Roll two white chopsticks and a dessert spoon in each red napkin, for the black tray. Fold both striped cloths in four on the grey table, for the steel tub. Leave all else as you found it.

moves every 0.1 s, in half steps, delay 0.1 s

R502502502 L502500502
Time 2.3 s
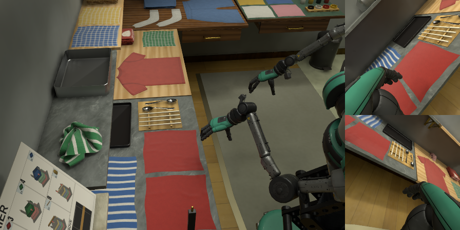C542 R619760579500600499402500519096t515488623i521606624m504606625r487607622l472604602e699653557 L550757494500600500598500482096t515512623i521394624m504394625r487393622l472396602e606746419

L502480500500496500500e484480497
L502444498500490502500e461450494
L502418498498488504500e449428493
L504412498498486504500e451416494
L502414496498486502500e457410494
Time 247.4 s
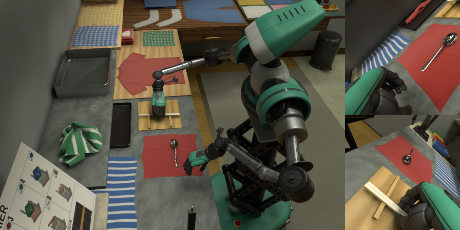C542 R487802582500600500513500401008t515537624i521560625m504560625r487558622l473558609e561738631 L527785471498600500599502488031t515476625i521431626m504430625r488430622l472428609e606716401

hold
Rt500509497m500498499
Ri500493498r501498499l500499500
hold
hold
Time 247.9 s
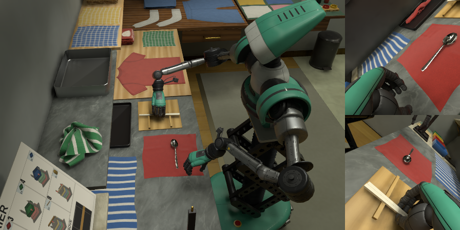C542 R487802582500600500513500401008t515537623i521560625m504560625r487558622l473558609e561738631 L527785471498600500599502488031t515476625i521431626m504430625r488430622l472428609e606716401

Rr500499500
hold
hold
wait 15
Rt499509498
hold
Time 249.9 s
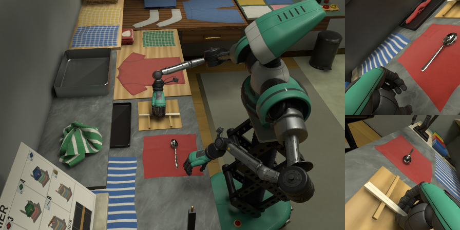C542 R487802582500600500512500401008t515536624i521560625m504559625r487558622l473557609e561738631 L527785471498600500599502488031t515476625i521431626m504430625r488430622l472428609e606716401

hold
Rt500509497
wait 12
Rm501499500
hold
hold
hold
hold
hold
hold
hold
hold
Rt500505498i500494498m500499500
Rt500508497i499493497m500499499
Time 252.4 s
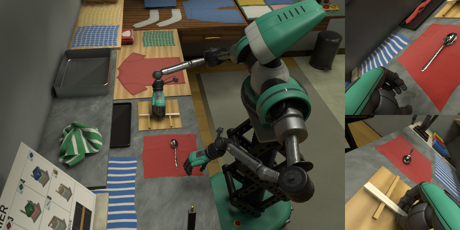C542 R487802582500600500512500401008t515536624i521560625m505560625r487558622l473557609e561738631 L527785471498600500599502488031t515476625i521431626m504430625r488430622l472428609e606716401

Rt500509497
Rt500510497i499493498m500498499
hold
hold
Rm500499500
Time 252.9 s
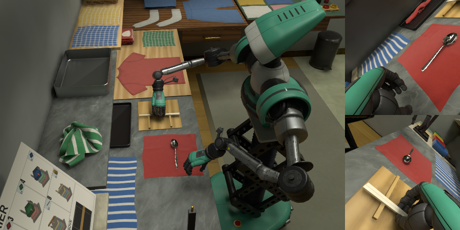C542 R487802582500600500513500401008t515536624i520559625m505559625r487558622l473557609e561738631 L527785471498600500599502488031t515476625i521431626m504430625r488430622l472428609e606716401

hold
hold
hold
hold
Rt501510497i500493498
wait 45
Rt501510497
hold
hold
hold
hold
hold
hold
hold
hold
hold
hold
hold
hold
hold
Rr500499500
hold
hold
Rm499498499
hold
hold
Rm500499500
hold
hold
R504500500t501509497
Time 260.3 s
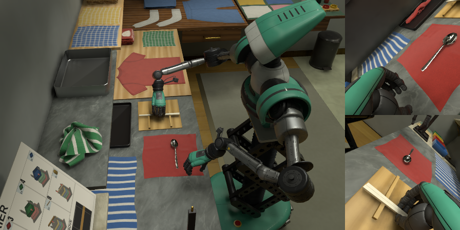C542 R487802582500600500513500401008t515536624i521559625m504559625r487558622l473557609e561738631 L527785471498600500599502488031t515476625i521431626m504430625r488430622l472428609e606716401

R504490500
R504480500r500498499
R502474502
R502474500
R502474500r500499500
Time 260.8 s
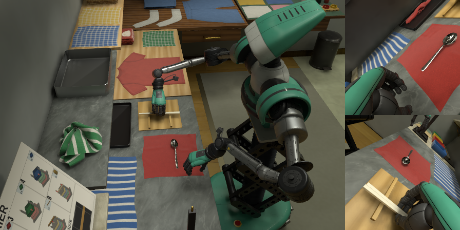C542 R487799582500600500513500401008t515536624i521560625m504559625r487557622l473557609e562737632 L527785471498600500599502488031t515476625i521431626m504430625r488430622l472428609e606716401

R506476497500502500500
R512482481500514500500
R519490462500528500500
R522494454500534500500e506500503
R522494454500534500500
